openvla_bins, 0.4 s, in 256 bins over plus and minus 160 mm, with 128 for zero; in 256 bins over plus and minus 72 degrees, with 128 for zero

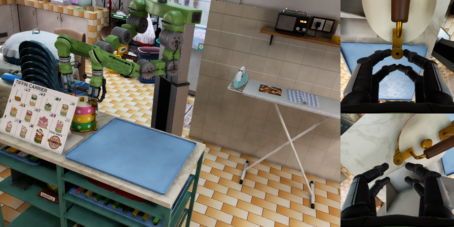R -591 -151 1702, -11 88 46, 63 42 -66, 35, tips 18 -26 147, 18 25 146, -18 25 146, -18 -26 146. L -405 -76 1671, -11 88 46, 36 -40 85, 21, tips 19 18 147, 18 -19 146, -18 -7 142, -18 7 142. Base. Camera 1761, 11 -88 -46

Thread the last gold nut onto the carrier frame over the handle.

128 128 128 128 128 128 72 128 128 128 128 128 128 128 128 128 128 128 128 128 132 130 128 128 128 13 128 128 128 128 128 128 128 128 128 128 128 128 128 128 128
